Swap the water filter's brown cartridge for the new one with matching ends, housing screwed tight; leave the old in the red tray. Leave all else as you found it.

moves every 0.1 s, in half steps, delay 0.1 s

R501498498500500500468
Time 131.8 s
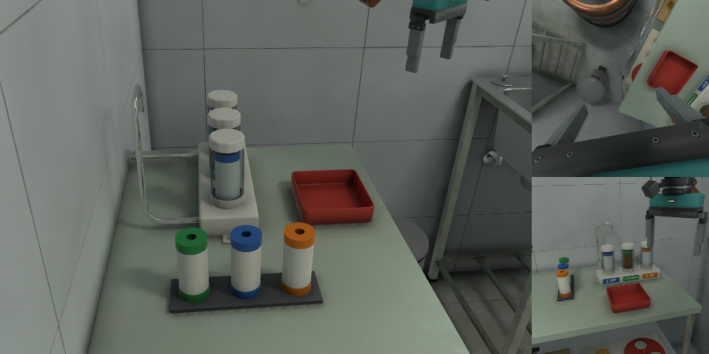C530 R575572480500600500429500430110

R483500495500506500500
R454504491500516500500
R419510487500528500500
R390516483500538500500
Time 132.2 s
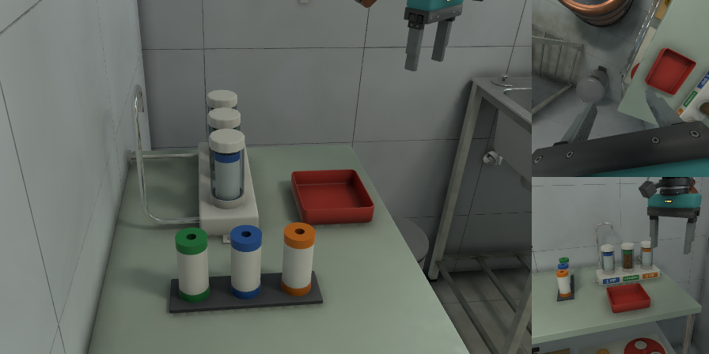C530 R571573479500600500426500433078

R369518481500546500500
R361520480500548500500
R357520478500550500500
R357520478499550502500
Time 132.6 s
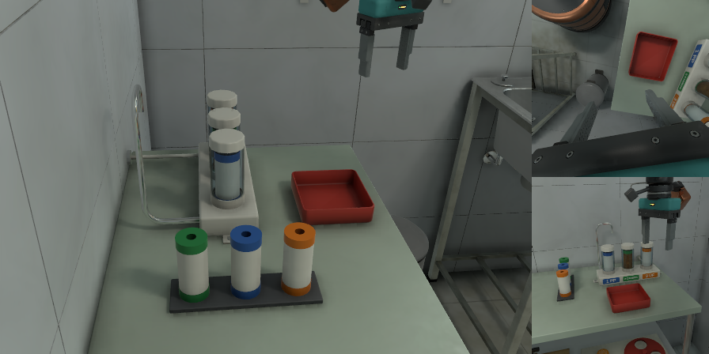C530 R551576477501600500412501453078

R357520478501550503500
R357520478501550503500
R358520476500550500500
R358520476500550500500
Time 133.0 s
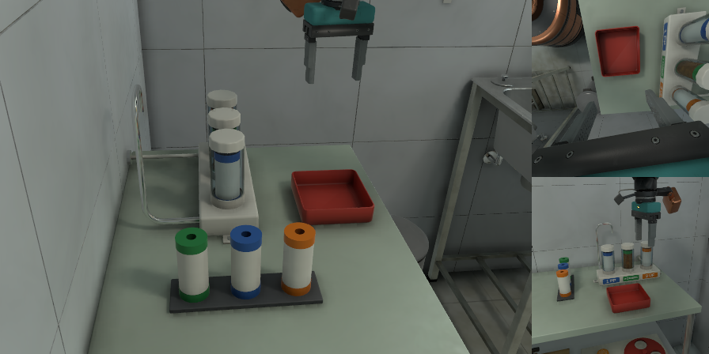C530 R529579473500600500402500479078

R357520478500550500500
R357520478499548502500
R359520479499548502500
R359520479499550502500
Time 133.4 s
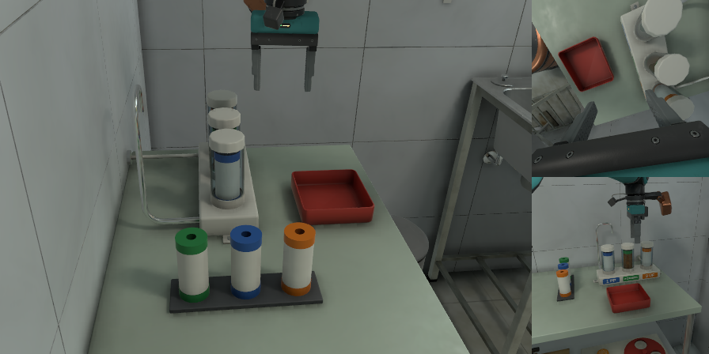C530 R506583470501600500400501506078

R369518481499546502500
R388516483500540500500
R420510488500528500500
hold
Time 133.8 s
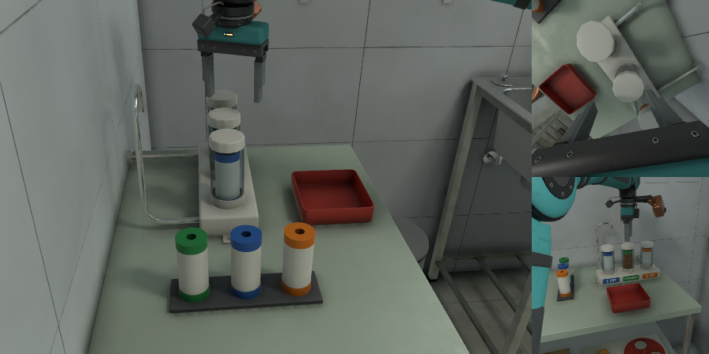C530 R485586467501600500405501530078

hold
hold
hold
hold
hold
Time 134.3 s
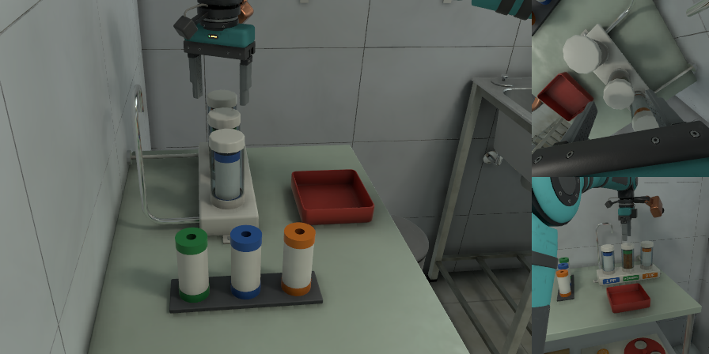C530 R481587466501600500406501534078

hold
R504494500
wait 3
R503496499500504500500
R503496499500524500500
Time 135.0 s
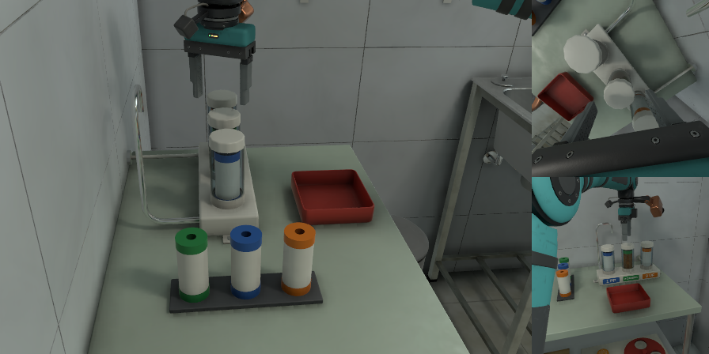C530 R482586466500600500406500534078

R503498499500546500500
R504498502500564500500
R504500502502570501500
R506512502502566501500
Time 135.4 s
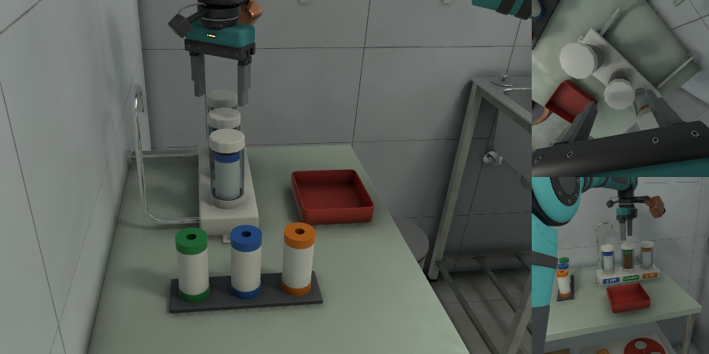C530 R482586466501600500414501551078

R506526501500558500500
R506538501500552500500
R508542501500548500500
R508542501500546500500
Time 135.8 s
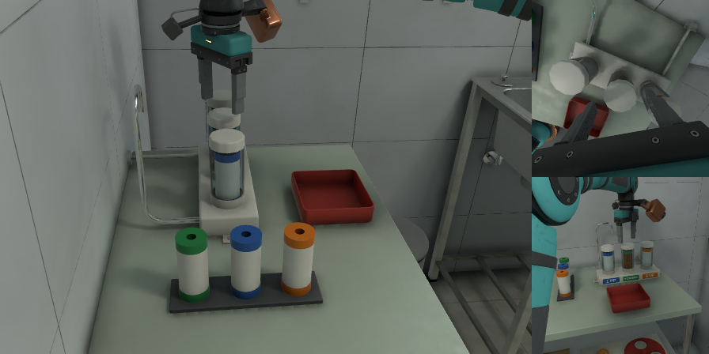C530 R482590467500600500436500577078

R507540503499544502500
R507528503499532502500
hold
R504504500
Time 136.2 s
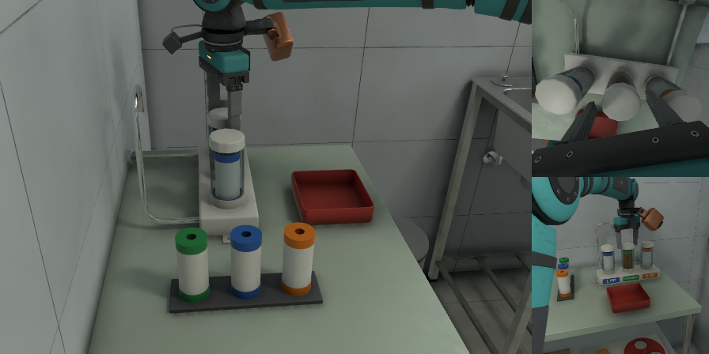C530 R483597467500600500457500590078

hold
R503498499
hold
R502496501500500500460
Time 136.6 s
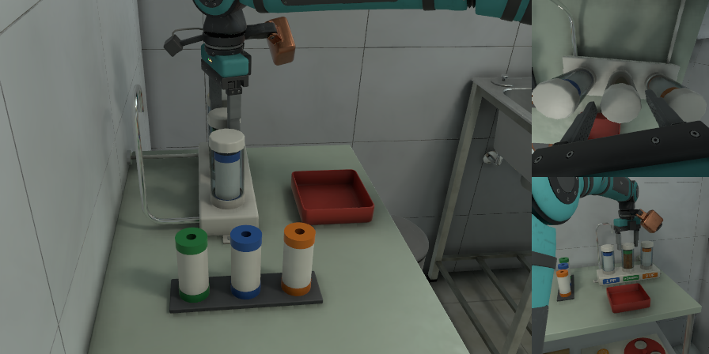C530 R483598467500600500459500591078

R502496501500500500460
R502496501500500500460
R503498499500500500490
R503498499500500500490
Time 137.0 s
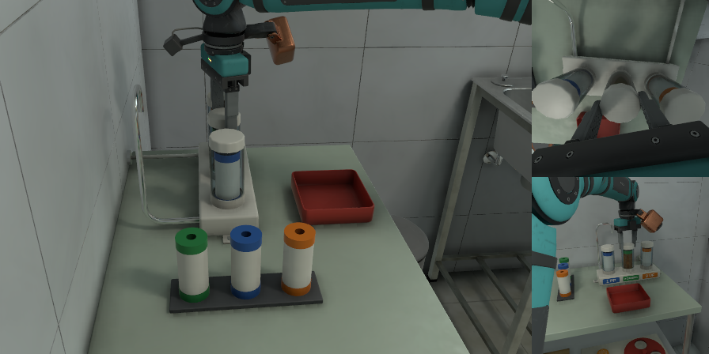C530 R483597467500600500459500591057

R503498499500500500490
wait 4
R503496499500476500500
R503496499500450500500
R503494499500412500500
R503494499500382500500
R503492499500360500500
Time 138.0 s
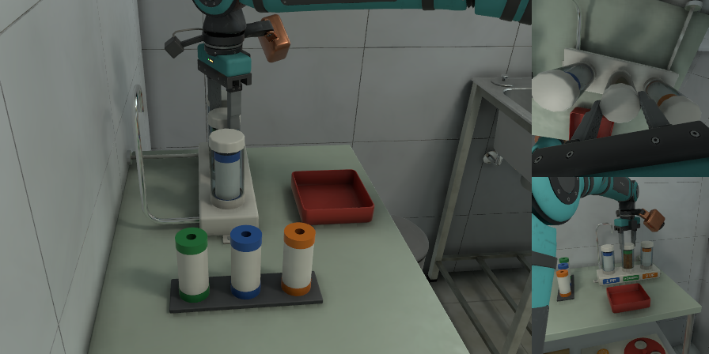C530 R483597467500600500442500581057

R503492499500350500500
R504492500500348500500
R505492498500348500500
R505492498500348500500
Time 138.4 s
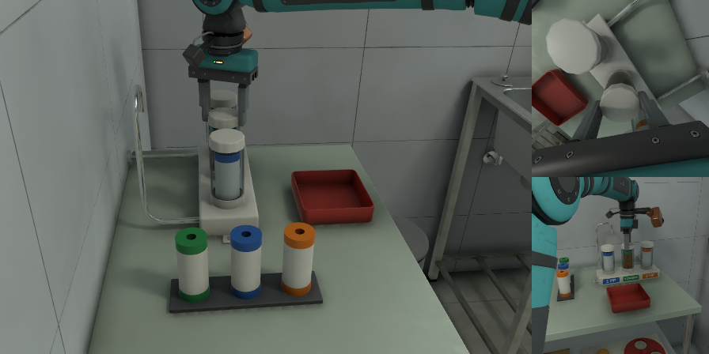C530 R483597467500600500402500518057

R505492498500348500500
R505492498500346500500
R505492498500346500500
R505492498500346500500
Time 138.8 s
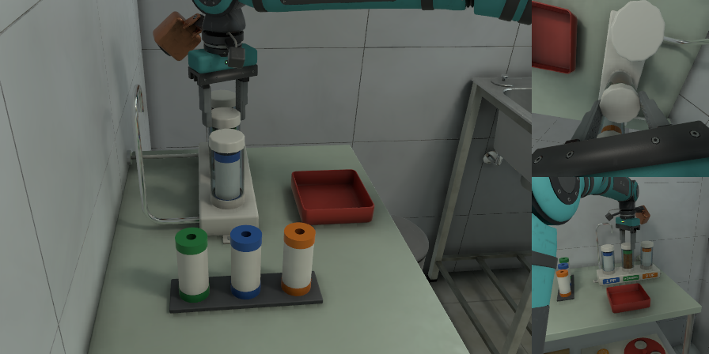C530 R483597467500600500420500440057

R505492498500356500500
R505492498500394500500
R504492500500438500500
hold
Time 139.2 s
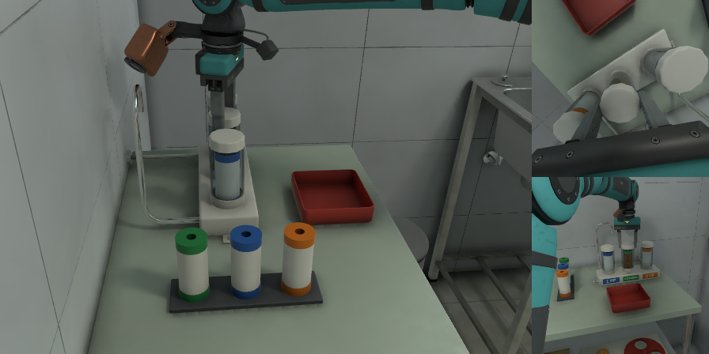C530 R483597467500600500485500401057

hold
hold
hold
R505492498500500500511
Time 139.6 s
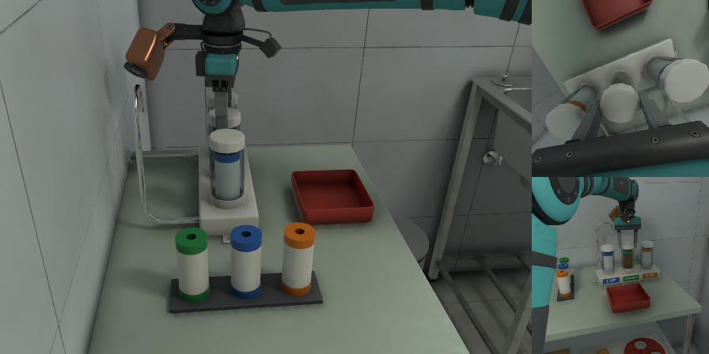C530 R483597467500600500496500400057

hold
hold
hold
R502498501500506500500
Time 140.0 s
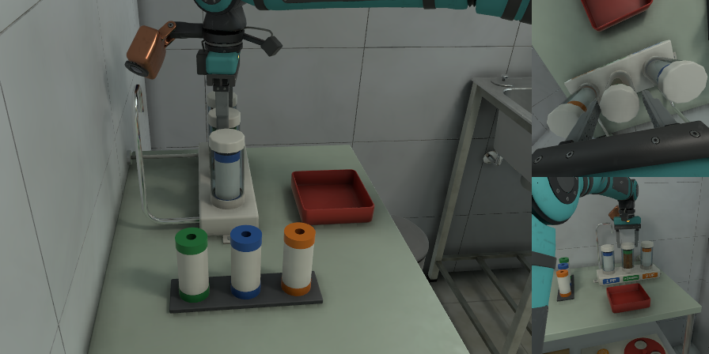C530 R483596467500600500496500400068

R502498501500546500500
R502498501500590500500
R502500501500626500500
R502500501500642500500
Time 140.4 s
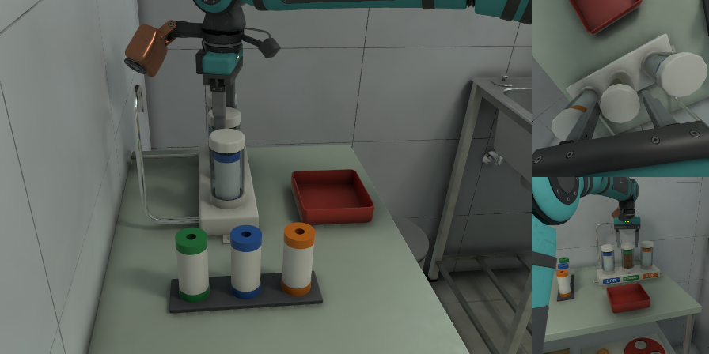C530 R483597467500600500478500403068

R503500499502648501500
R503498499502650501500
R503498499502650501500
R504498500500652500500
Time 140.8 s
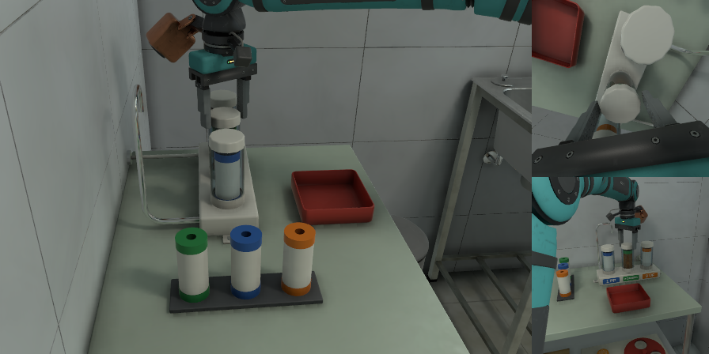C530 R483597467500600500415500447068

R504498502500652500500
R502498501500652500500
R502496501500650500500
R503496499500650500500
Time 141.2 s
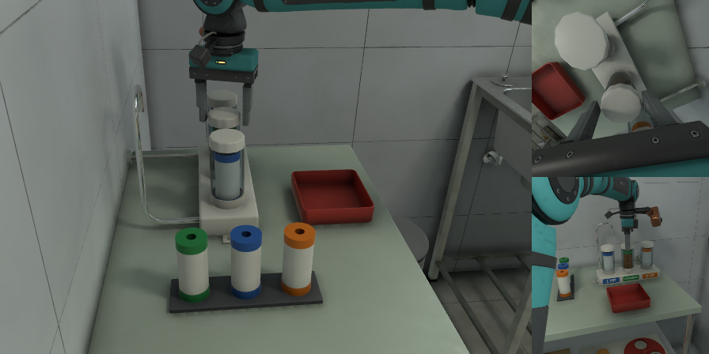C530 R483597467500600500401500516068

R503496499500650500500
R503496499501648498500
R502498501500628500500
R502498501498606499500
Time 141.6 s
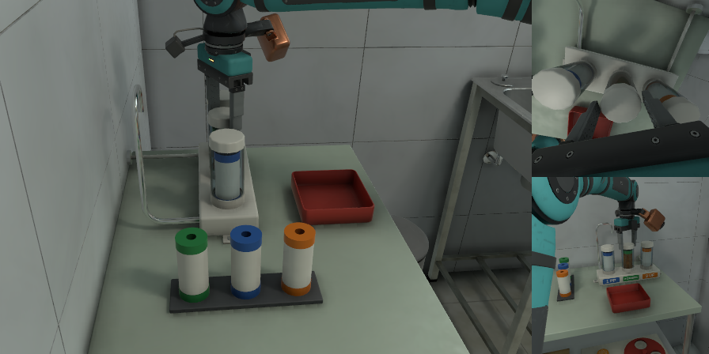C530 R483597467500600500453499588068

R502498501498588499500
R503496499498576499500
R503496499500554500500
hold
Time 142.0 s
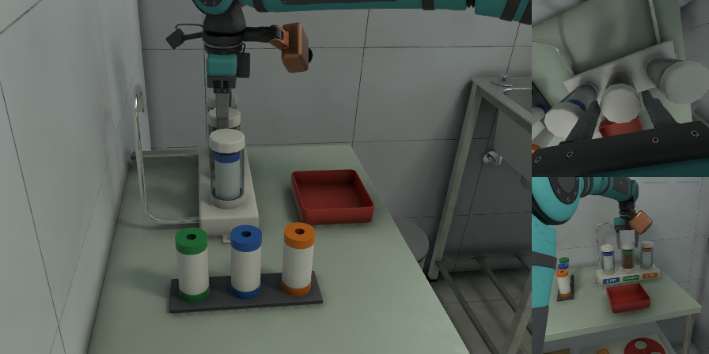C530 R483597467500600500506500600068

hold
R504498502500504500460
R504498502500500500460
R503498499500500500460
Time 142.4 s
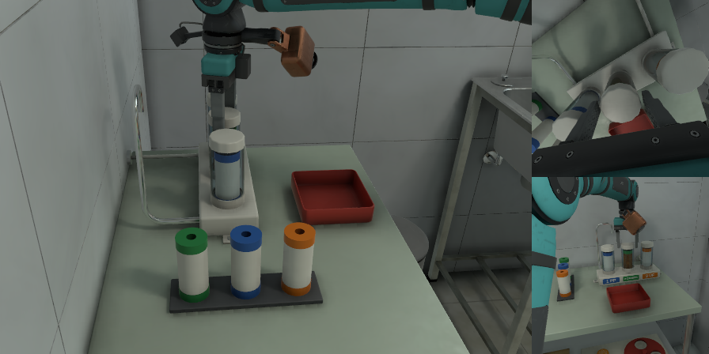C530 R483597467500600500519500598068

R503498499500500500490
R503498499500492500490
R503496499500454500490
R503496499500410500500
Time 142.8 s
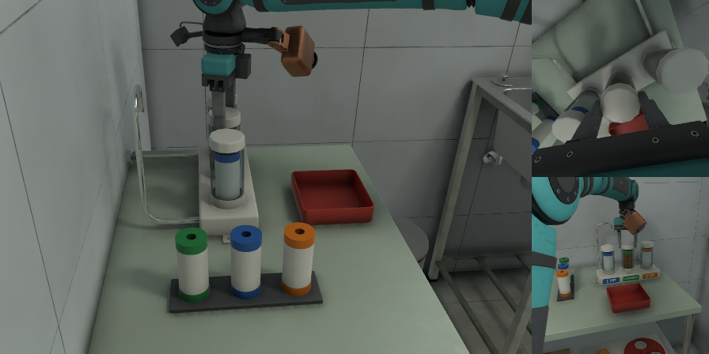C530 R483597467500600500519500598057

R503494499500374500500
R503494499500358500500
R503492499500350500500
R503492499500350500500
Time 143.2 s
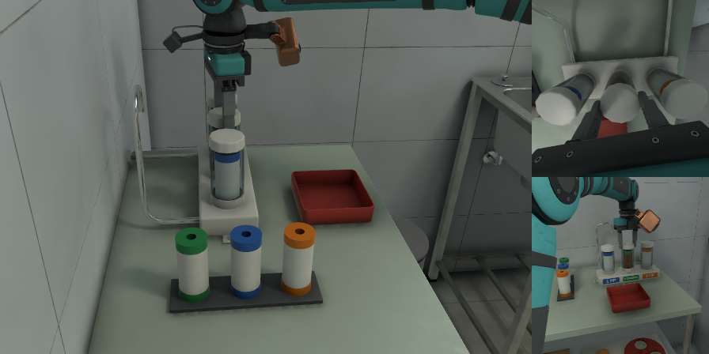C530 R483597467500600500464500593057

R503492499500348500500
R503492499500348500500
R503492497500348500500
R503492497500348500500
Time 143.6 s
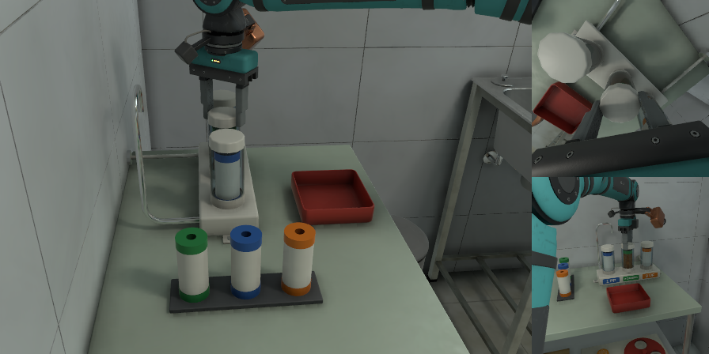C530 R483597467500600500407500537057

R503492497500348500500
R505492498500348500500
R505492498500348500500
R505492498500348500500
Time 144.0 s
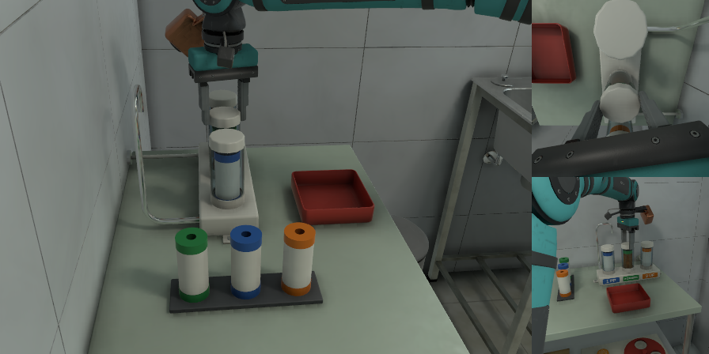C530 R483597467500600500410500457057

R505492498500348500500
R505492498500356500500
R505492498500394500500
hold
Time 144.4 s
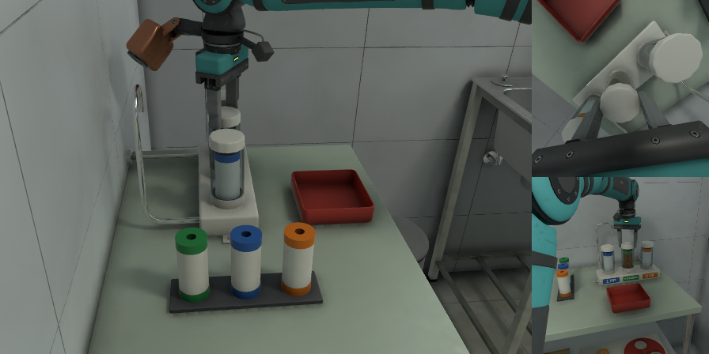C530 R483597467500600500470500405057

R505492498500474500500
hold
hold
hold
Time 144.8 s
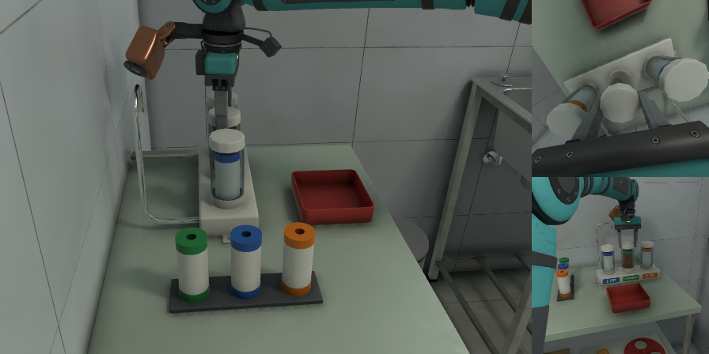C530 R483597467500600500496500400057

R505492498500500500512
hold
hold
hold
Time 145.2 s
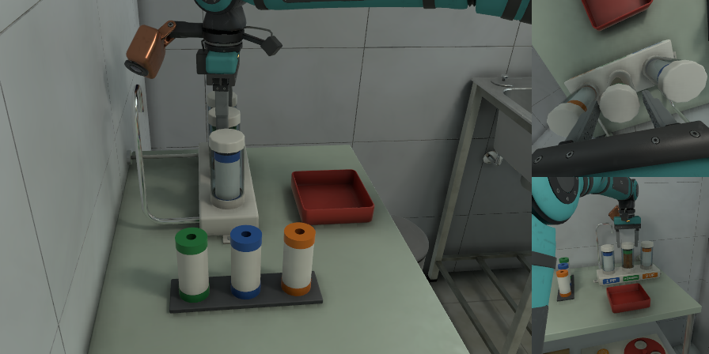C530 R483596467500600500497500400069

R501498503500508500500
R502498501500546500500
R504498502500590500500
R503500499500626500500
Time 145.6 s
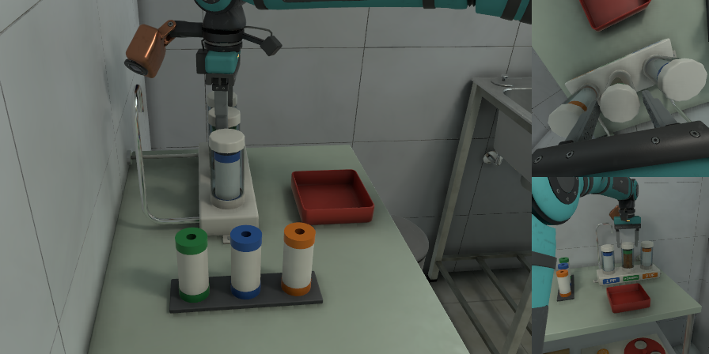C530 R483596467500600500491500400069

R503500499500642500500
R503500499500648500500
R502500501500650500500
R504498502500650500500
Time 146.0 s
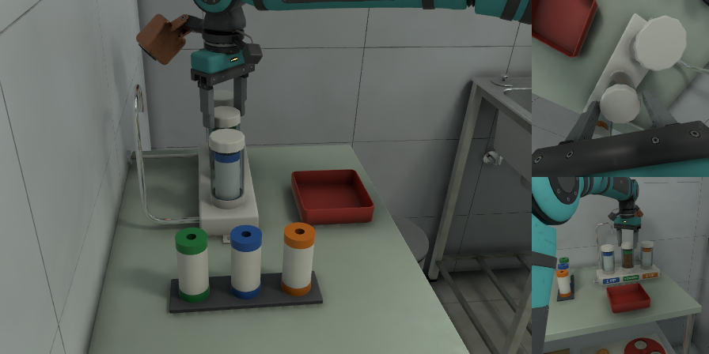C530 R483597467500600500428500431069

R502498501500652500500
R503496499501652498500
R503496499501652498500
R503496499501650498500
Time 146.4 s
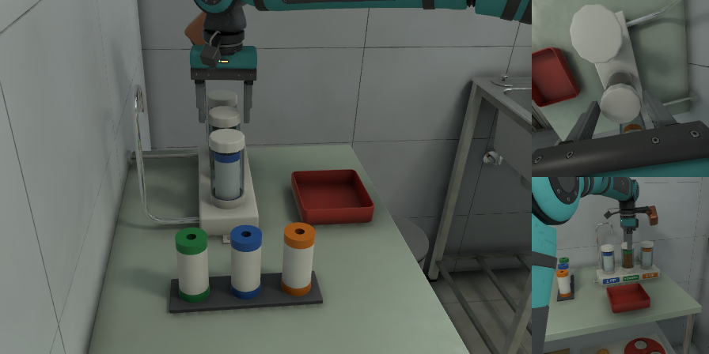C530 R483597467500600499400500506069

R503498499500650500500
R502498501500650500500
R502498501500648500500
R504496502500628500500
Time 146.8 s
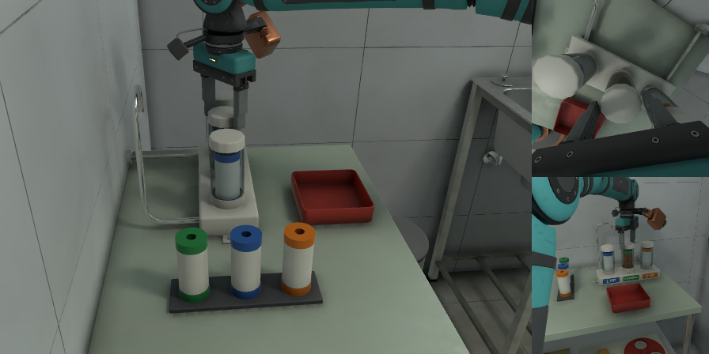C530 R483597467500600500436500577069

R504496500500606500500
R503496499500588500500
R503496499500576500500
R502498501498554499500
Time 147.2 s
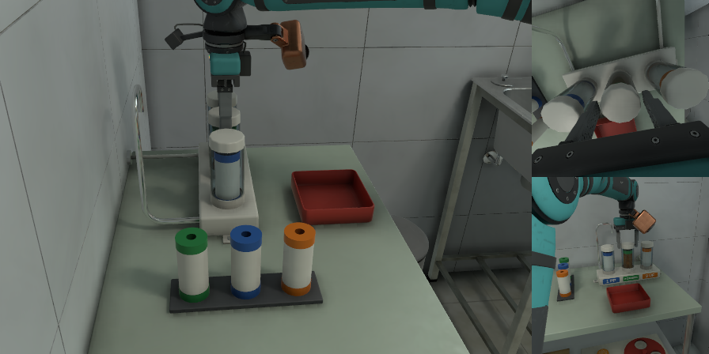C530 R483597467500600500495500600069

hold
hold
R503496499500504500460
R503496499500500500460
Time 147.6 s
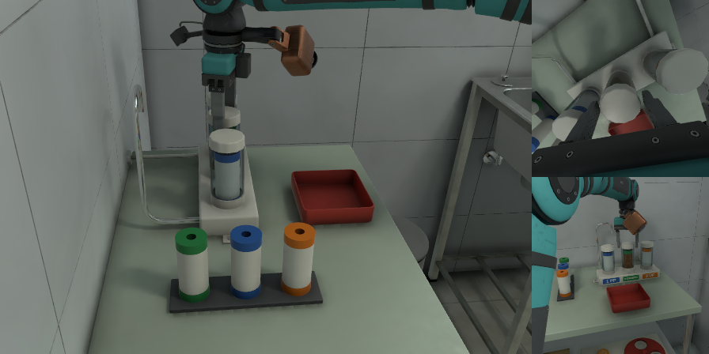C530 R483597467500600500519500598069

R503496499500500500460
R503496499500500500490
R503496499500492500490
R503494499500454500490
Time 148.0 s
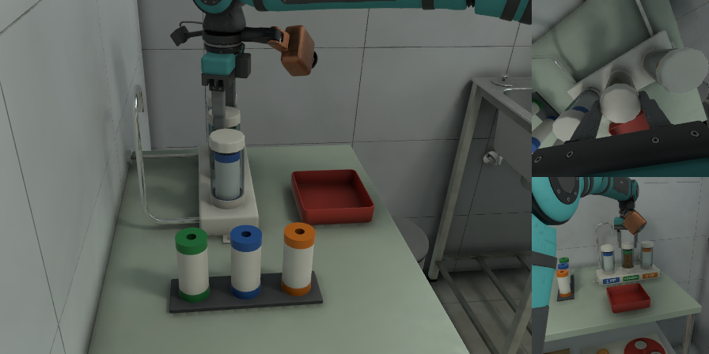C530 R483597467500600500519500598059

R503494499500410500500
R503492499500374500500
R503492499500358500500
R503490499500352500500
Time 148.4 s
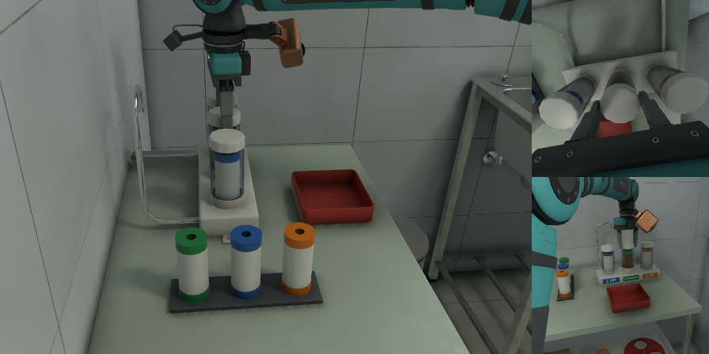C530 R483597467500600500473500596059

R503490499500350500500
R503490499499348502500
R503490499499348502500
R503490499499348502500
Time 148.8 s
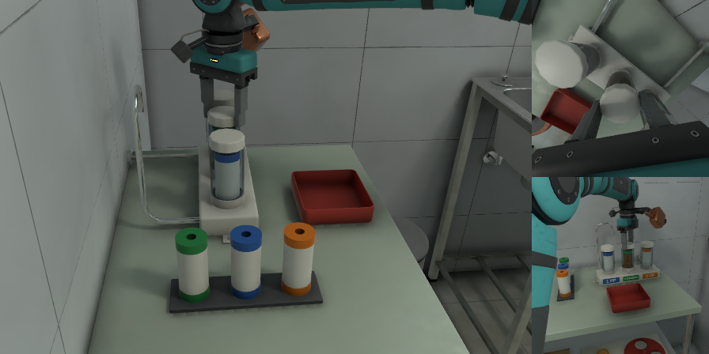C530 R483597467500600500411500546059

R503490497500348500500
R503490497500348500500
R503490497500348500500
R505490498498348499500
